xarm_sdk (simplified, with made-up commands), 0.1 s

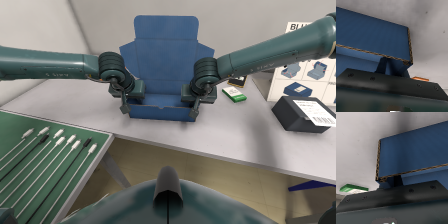R 494 -104 20, 44 -4 -90, 9 100 0, 9. L 512 128 29, 46 -6 -89, 8 100 -2, 24. Base. Head 0 45. Camera 109 0 364, 71 0 -71, 0 -100 0
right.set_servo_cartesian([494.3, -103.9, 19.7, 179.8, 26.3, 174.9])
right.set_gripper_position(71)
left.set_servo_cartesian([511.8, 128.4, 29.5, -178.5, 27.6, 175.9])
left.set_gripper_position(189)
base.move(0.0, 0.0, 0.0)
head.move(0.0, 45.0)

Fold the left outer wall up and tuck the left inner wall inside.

right.set_servo_cartesian([496.1, -105.8, 17.6, 180.0, 27.4, 175.2])
right.set_gripper_position(0)
left.set_servo_cartesian([514.7, 135.1, 27.5, -179.8, 27.8, 176.2])
left.set_gripper_position(3)
base.move(0.0, -0.1, 0.0)
